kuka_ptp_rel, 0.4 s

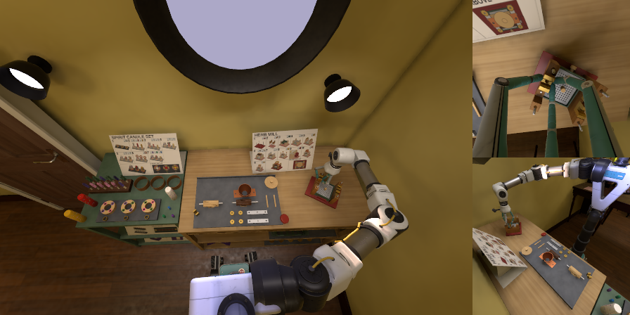R joints 63 69 -75 60 -94 73 -60, 530 -591 105, 4 -3 -100, -64 -77 -1, 14, tips 0 -26 199, 8 4 200, -4 5 199. Torso joints 522. Base. Camera 45 -19 1184, 54 -4 -84, -8 -100 -1

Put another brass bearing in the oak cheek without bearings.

PTP_REL {A1 -0.89, A2 -0.52, A3 -0.13, A4 -0.81, A5 0.21, A6 -1.07, A7 -0.32}
GRIP(0.5)
SET_thumb({thumb_x 0.0, thumb_y 1.6, thumb_z 1.4})
SET_index({index_x -5.6, index_y 0.4, index_z 0.1})
SET_middle({middle_x -4.8, middle_y -2.4, middle_z 3.4})
